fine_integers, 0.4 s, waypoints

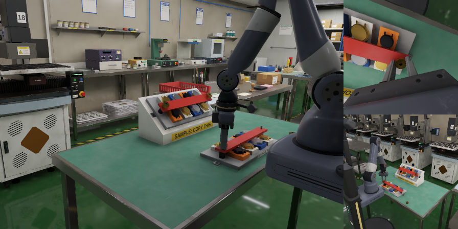R 331 120 67, 0 0 -100, -58 81 0, 28. Base. Camera -129 871 404, 66 -70 -27, -72 -69 3
33121,11954,6655,-9636,29893,25,2850,0,0,0

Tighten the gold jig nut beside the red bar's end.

33123,11951,6658,-9673,29889,21,4350,39,-43,7
